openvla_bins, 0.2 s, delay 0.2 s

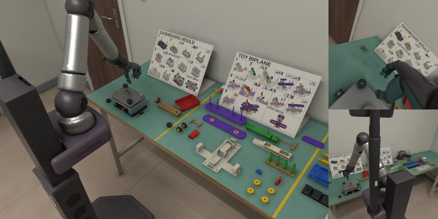R -178 -172 1510, 10 75 65, 49 -61 63, 42, tips 15 18 124, 24 75 126, 6 76 125, -10 41 66, -21 39 59. Base. Camera 941, -8 -77 -63

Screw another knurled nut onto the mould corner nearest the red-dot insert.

143 139 112 127 109 113 111 128 128 128 128 128 128 128 128 128 128 128 128 128 128 128 128 128 128
